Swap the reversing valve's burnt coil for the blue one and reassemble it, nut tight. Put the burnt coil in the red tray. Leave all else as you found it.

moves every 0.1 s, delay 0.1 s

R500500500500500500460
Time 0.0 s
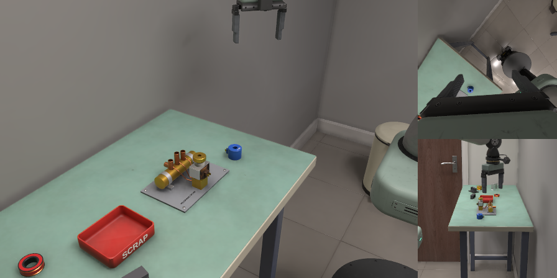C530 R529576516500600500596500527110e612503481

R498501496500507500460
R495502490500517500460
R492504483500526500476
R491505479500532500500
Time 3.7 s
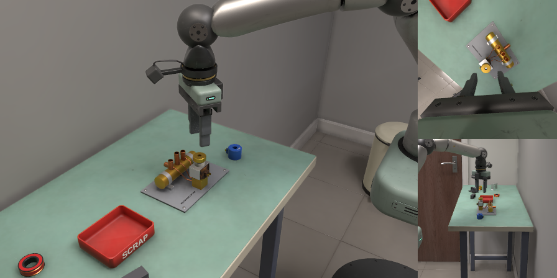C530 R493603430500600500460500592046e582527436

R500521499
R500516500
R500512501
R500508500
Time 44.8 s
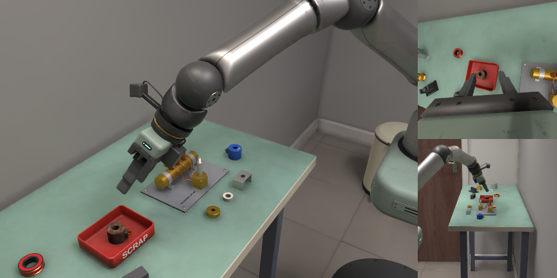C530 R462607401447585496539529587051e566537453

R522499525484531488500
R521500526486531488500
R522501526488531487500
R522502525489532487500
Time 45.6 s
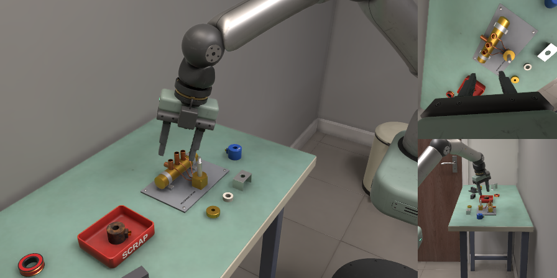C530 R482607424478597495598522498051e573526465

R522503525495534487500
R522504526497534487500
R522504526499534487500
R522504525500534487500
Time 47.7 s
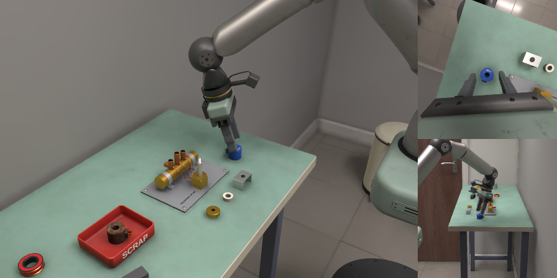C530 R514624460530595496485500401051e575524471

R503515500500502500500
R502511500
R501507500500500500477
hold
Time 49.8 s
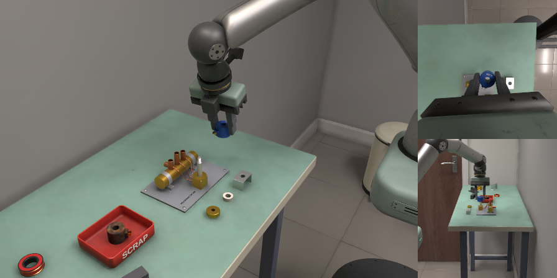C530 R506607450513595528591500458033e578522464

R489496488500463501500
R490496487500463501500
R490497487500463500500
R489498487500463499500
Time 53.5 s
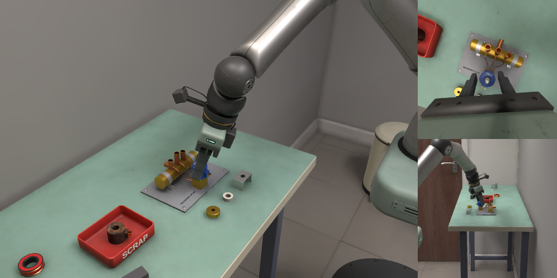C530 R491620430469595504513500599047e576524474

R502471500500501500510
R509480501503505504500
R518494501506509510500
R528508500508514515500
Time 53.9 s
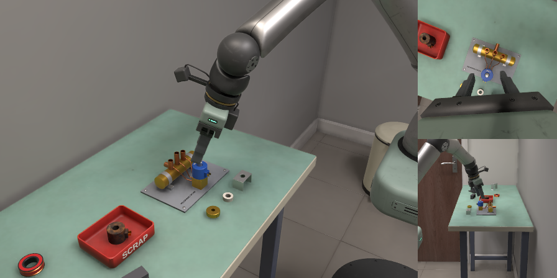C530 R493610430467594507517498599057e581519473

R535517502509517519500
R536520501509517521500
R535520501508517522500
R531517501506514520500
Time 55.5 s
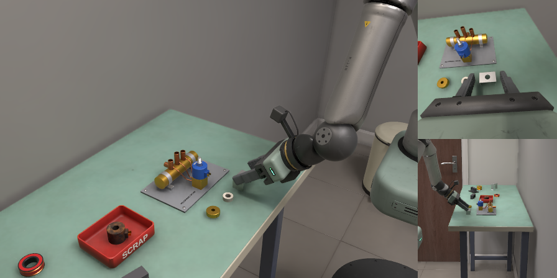C530 R516625432435563543555500583057e590516447

R497507502
R499503501
hold
R500500500500500500477
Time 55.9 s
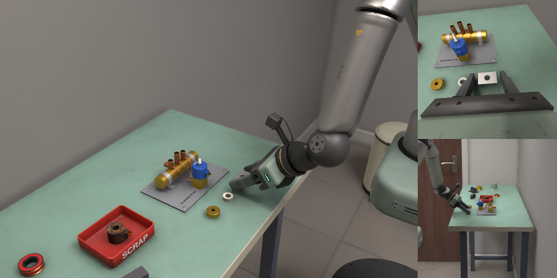C530 R515629433435563543555500584057e588518446

hold
hold
hold
R500499500
R500496500500500500494
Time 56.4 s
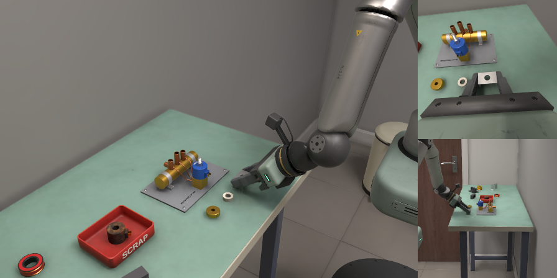C530 R515629433435563543555500584040e588518446

R500492500
R499482500
R497472498
R490468495
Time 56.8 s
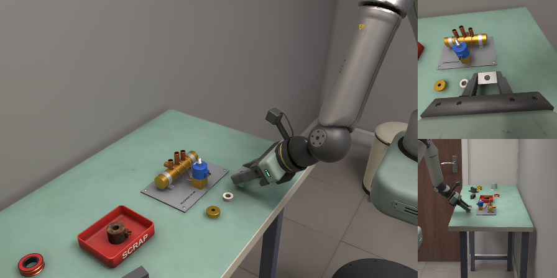C530 R514625433435563543555500583040e590515447

R482469491
R472479488
R465490488
R464499494
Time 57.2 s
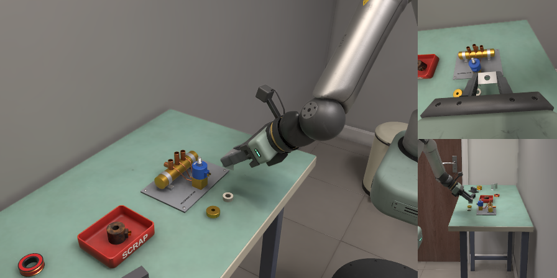C530 R507612429435563543555500583040e593513449

R470502503
R477503508
R483504508
R491503506
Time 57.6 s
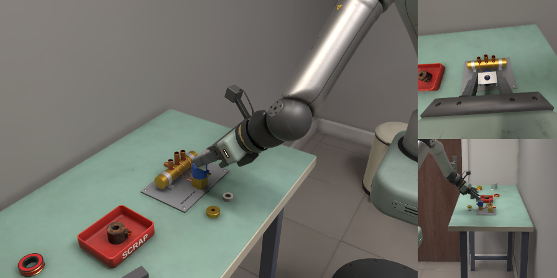C530 R493613429435563543555500583040e586518449

hold
R500500500
hold
hold
R500503500
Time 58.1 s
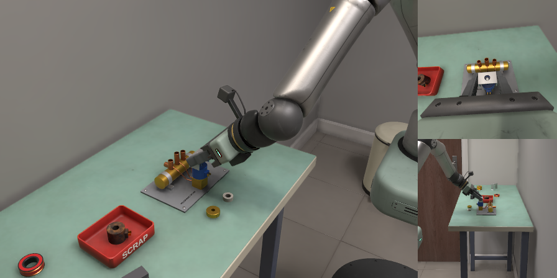C530 R491613431435563543555500584040e584519449

R500507499
R500510499
R501511500
R501511500
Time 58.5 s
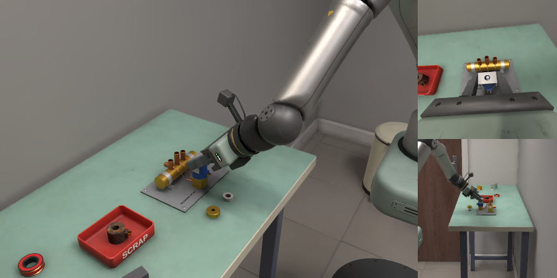C530 R491616431435563543555500584040e583520448

R500509500
R500505500
hold
hold
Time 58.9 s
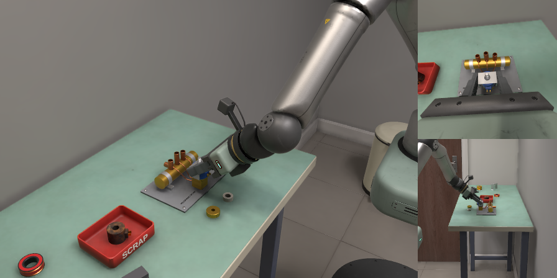C530 R491620431435563543555500584040e581522448

R500501500500500500514
hold
hold
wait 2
R502497498
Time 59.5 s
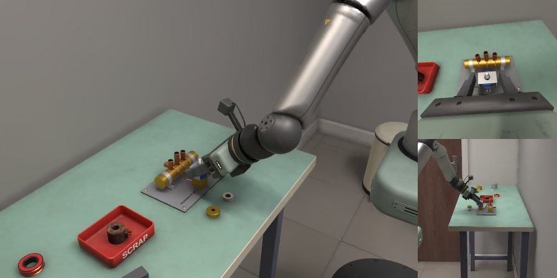C530 R491620431435563543555500584054e581522447

R505493496
R510488493
R514485491500500500486
R519490488
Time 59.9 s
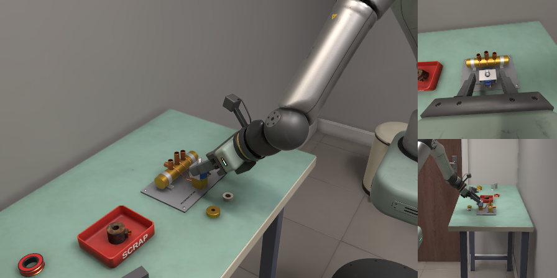C530 R494616428435563543555500584051e584520447

R523499485
R526511482
R527518482
R521516486501500501500
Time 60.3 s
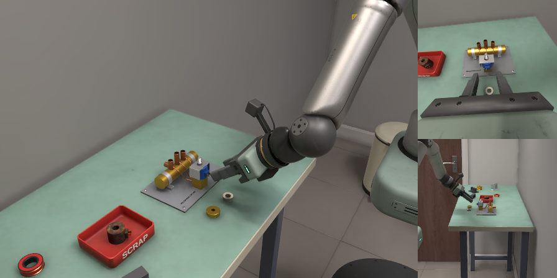C530 R505618421435563543555500584040e588518445

R513511492
R506506496
hold
R500500500
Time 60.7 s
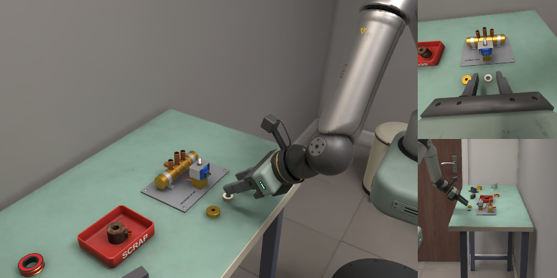C530 R510622418434562543555500584040e588519441

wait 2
R498503501
R497508502
R495514504
R494517505
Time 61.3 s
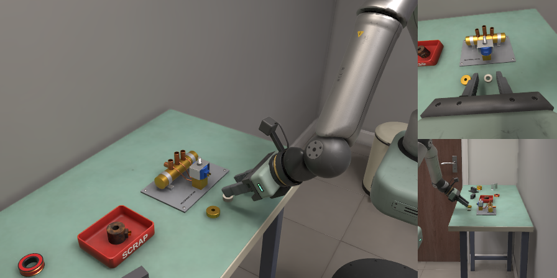C530 R509624419434562543555500584040e587520441

R494515504
R496511503
R498506502
hold
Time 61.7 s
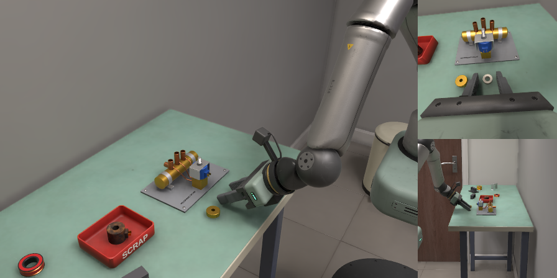C530 R507630420434562543555500584040e583524439

R500500500
R500500500500500500477
hold
hold
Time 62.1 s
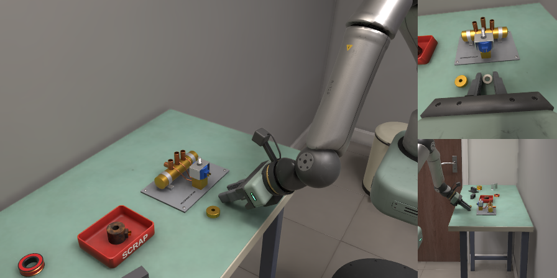C530 R507630421434562543555500584022e582524439

hold
R500498500
R500495500500500500494
R499486500
R498472501
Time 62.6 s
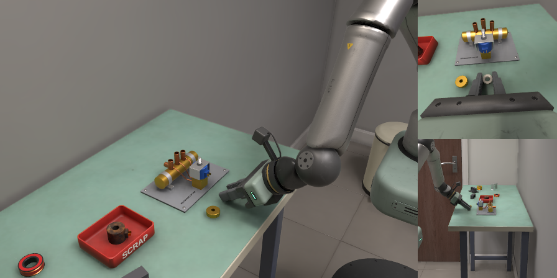C530 R507629420434562543555500584021e583524440

R495461504
R488455508
R478459514
R471470520
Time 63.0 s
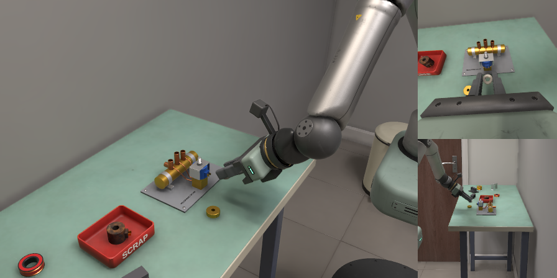C530 R504613422434562543555500584021e590517445

R471486519
R479503513500500500500
R488511507
R495508503
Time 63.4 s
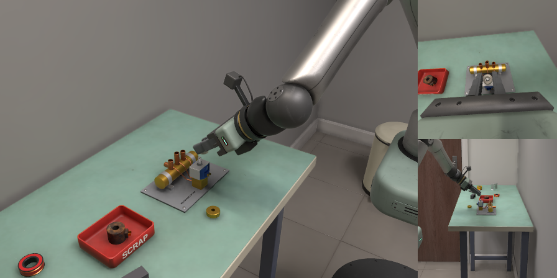C530 R492606430435562543555500583021e588516450

R499504501
hold
hold
hold
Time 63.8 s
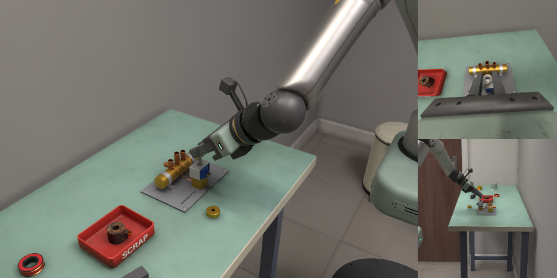C530 R491609431435562543555500584021e586518449

R501506500
R501511500
R500514500
R500513500
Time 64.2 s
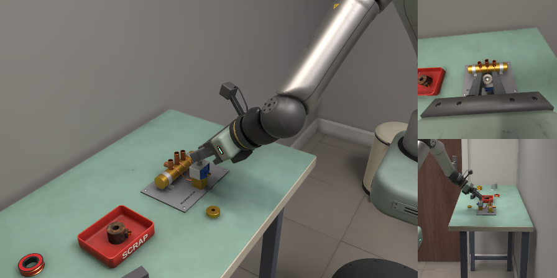C530 R491612431435562543555500583021e585518449

R500508499
hold
hold
hold
R500501500500500500514
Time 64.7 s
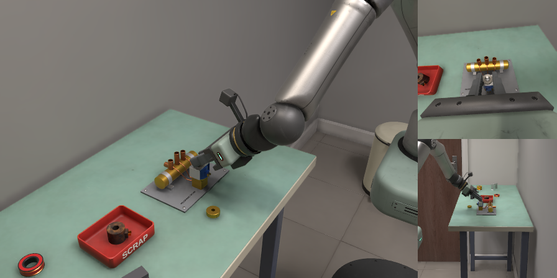C530 R491615431435562543555500583021e584520448

hold
hold
hold
R502498499
R504495497
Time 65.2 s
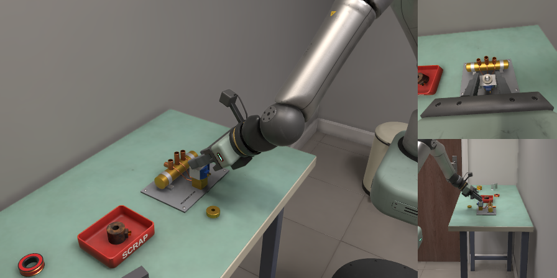C530 R491615431435562543555500583035e584520448

R508490494
R512485492
R513487490499499497510
R510494488499496491500
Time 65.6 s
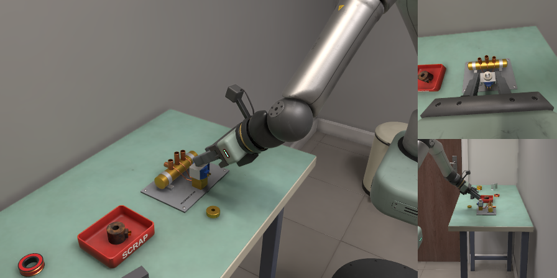C530 R495611428435562543555500584035e587517448

R507503486499492484500
R504509483498489478500
R503514482497486474500
R502517481495483473500e474515521
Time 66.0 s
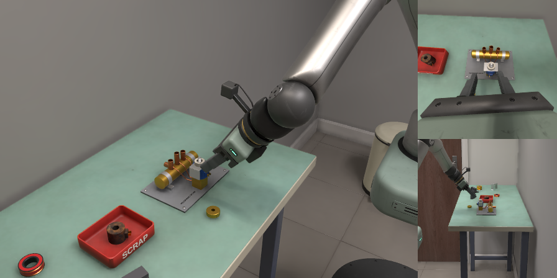C530 R498611422446576535544490589045e587517451

R501517481493482473500
R501518481492481474500
R502517481491481476500
R502514484490482479500
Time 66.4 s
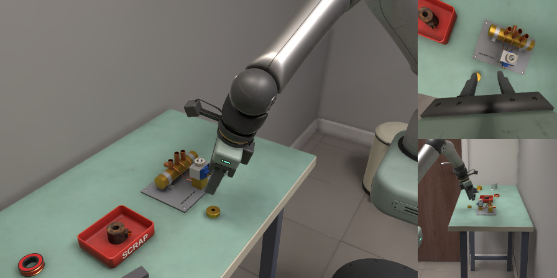C530 R499619413475595516513487598045e574526460

R501510488491486484500
R500506491494491490500
R501504495496495495500
R501502498498498498500
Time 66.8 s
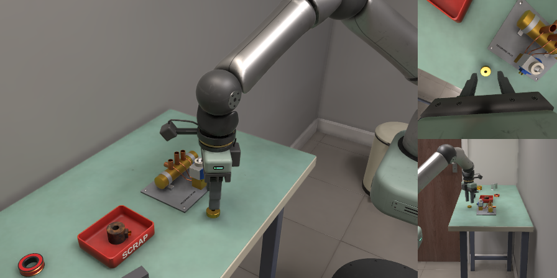C530 R500623407498600501490499600045e564536465

hold
hold
hold
R500504500501500500500
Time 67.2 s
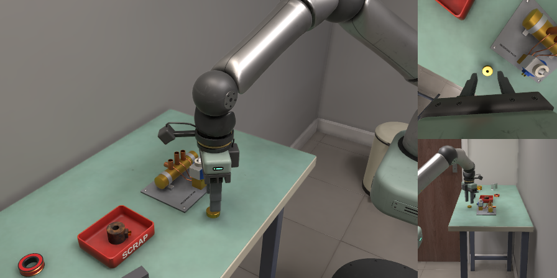C530 R500624407500600499488501599045e564537465

R500508500
R500513500
R500516500
R500515500
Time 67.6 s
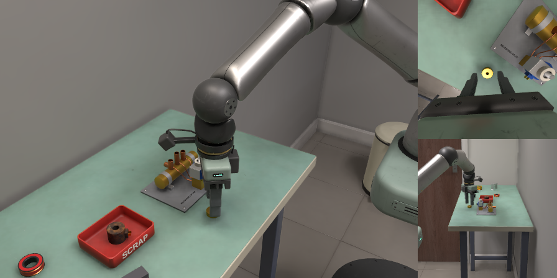C530 R500628407500600500489500599045e563539465

R500510500
R500504500
hold
R500500500500500500460
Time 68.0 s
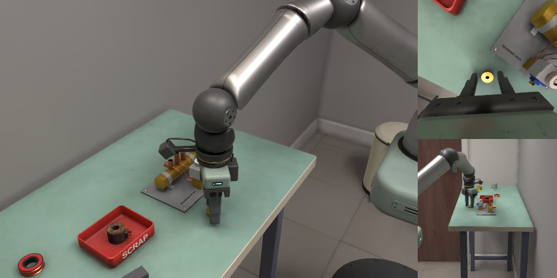C530 R500631407500600500488500599045e562541465

R500500500500500500460
R500500500500500500473
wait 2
R500496500
R500491500
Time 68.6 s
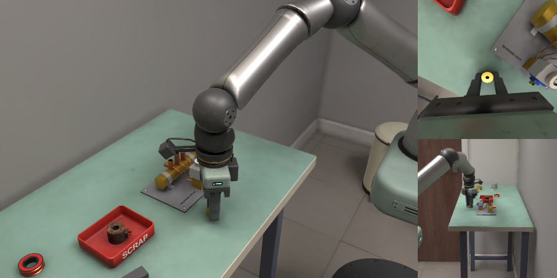C530 R500631407500600500488500599027e562541465

R500481501
R499471503
R497463509
R494461516500501500500
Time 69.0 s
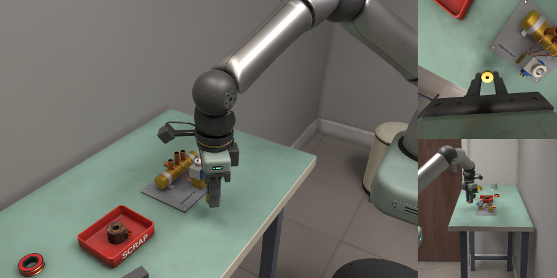C530 R500621408500600500488500599027e564537465

R492466526500502500500
R490473533500503500500
R489484536500503499500
R489493534500502499500
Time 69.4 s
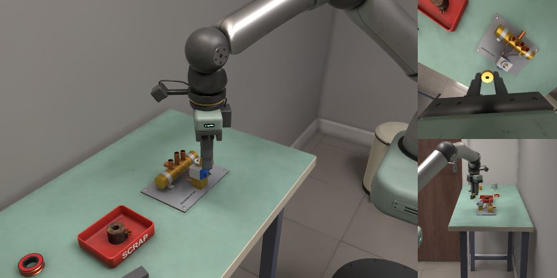C530 R496607420500600500492500600027e568532471

R491504525500502500500
R495511514
R498510506
R500505502
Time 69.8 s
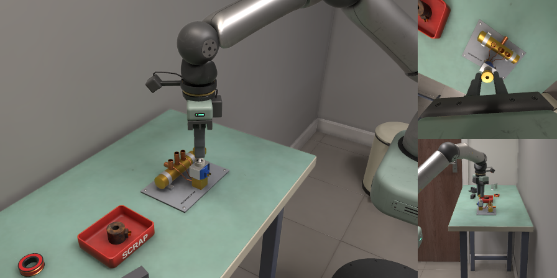C530 R493610429500600500494500600027e568532476

hold
hold
hold
R500503500
R500505499
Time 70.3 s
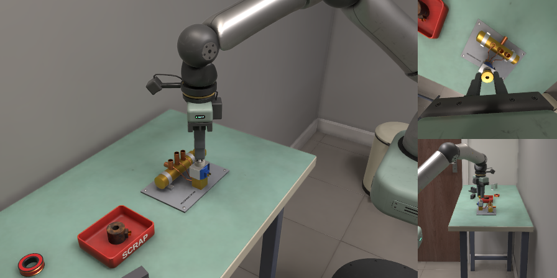C530 R493610430500600500494500600027e568533477

R500506499
R500506500500502500500
R500504500500511500500
R500502500500523500500
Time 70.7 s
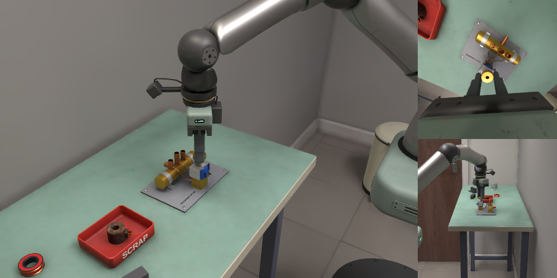C530 R493612430500600500498500600027e567533477

R500502500500537500500
R500502500500549500500
R500502500500554500500
R500502500500555500500
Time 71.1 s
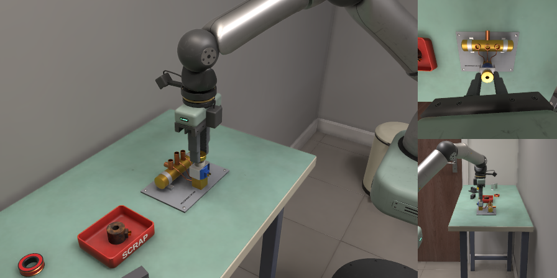C530 R493613430500600500556500583027e568531473

R500502500500555500500
R500502500500555500500
R500502500500555500500
R500502500500555500500
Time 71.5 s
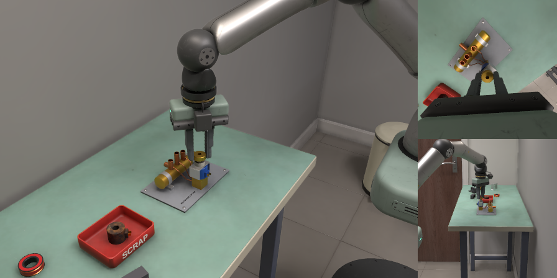C530 R493613430500600500599500514027e571529467

R500502500500554500500
R500502500500554500500
R500502500500555500500
R500502500500555500500
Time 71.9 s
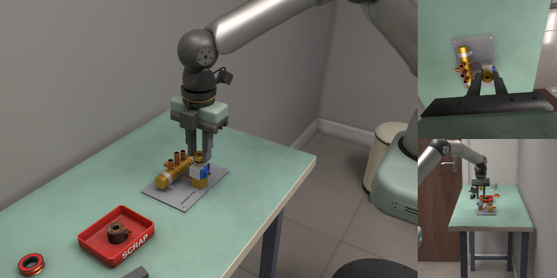C530 R493613430500600500577500436027e573527462

R500502500500555500500
R500502500500555500500
R500502500500554500500
R500502500500554500500
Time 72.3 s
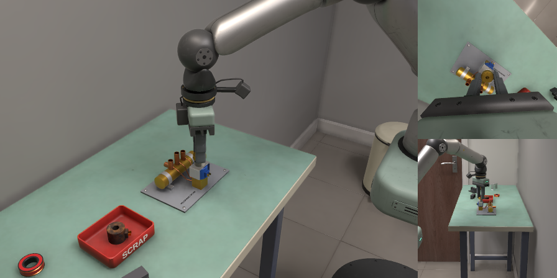C530 R493613430500600500504500400027e574526457

R500502500500555500500
R500502500500555500500
R500502500500555500500
R500502500500555500500
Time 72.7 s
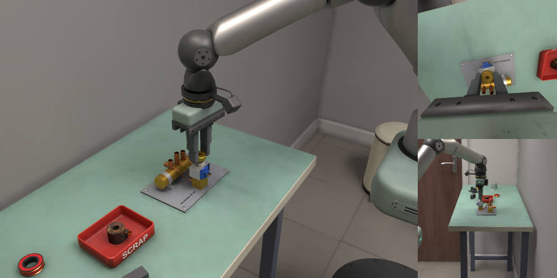C530 R493613430500600500429500430027e576526451

R500502500500555500500
R500502500500555500500
R500502500500555500500
R500502500500554500500
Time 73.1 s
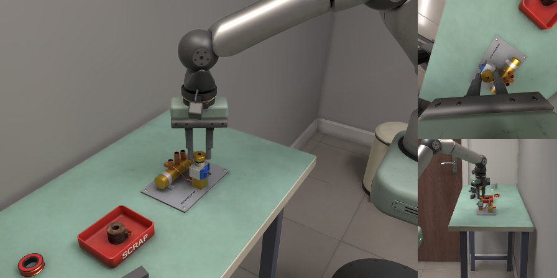C530 R493613430500600500400500506027e577526445

R500502500500554500500
R500502500500554500500
R500502500500548500500
R500502500500540500500
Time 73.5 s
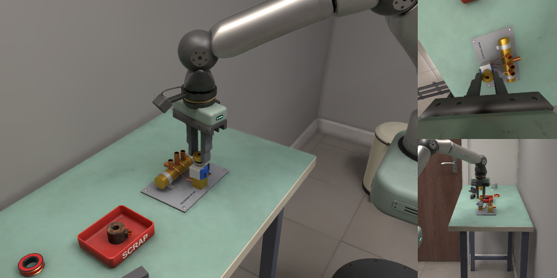C530 R493613430500600500436500577027e579527440

R500502500500523500500
R500502500500508500500
hold
hold
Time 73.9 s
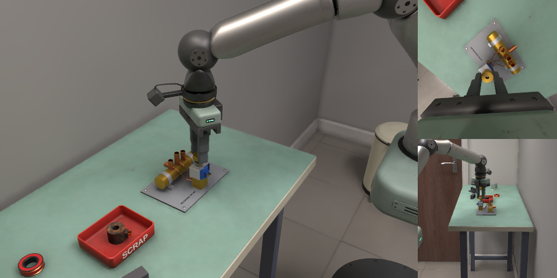C530 R493613430500600500460500592027e579528437

R500502500500489500510
R500502500500476500509
R500501500500462500500
R500500500500451500500
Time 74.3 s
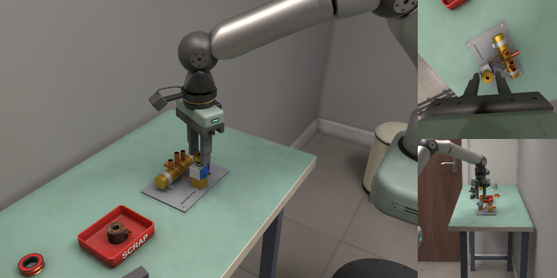C530 R493613430500600500438500579036e579528438

R500500500500447500500
R500499500500446500500
R500499500500446500500
R499500500500446499500
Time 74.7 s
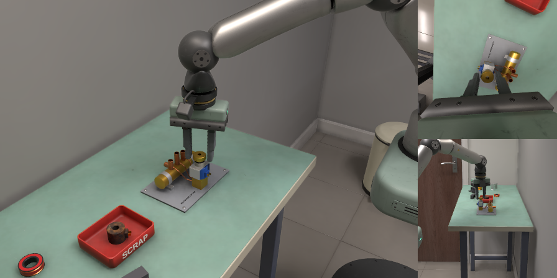C530 R493613430499600500400499509036e578526444

R499500500500447499500
R500500500500446500500
R501500500500446500500
R500500500500446500500
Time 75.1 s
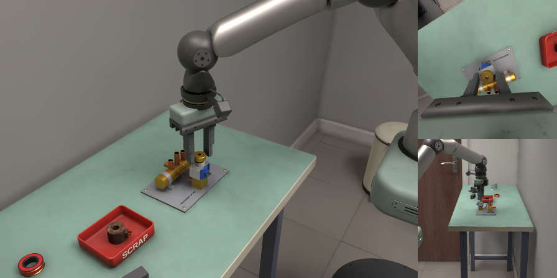C530 R492613430500600500427500432036e576526450

R500500500500446500500
R500500500500446500500
R500500500500446500500
R500500500500446499500
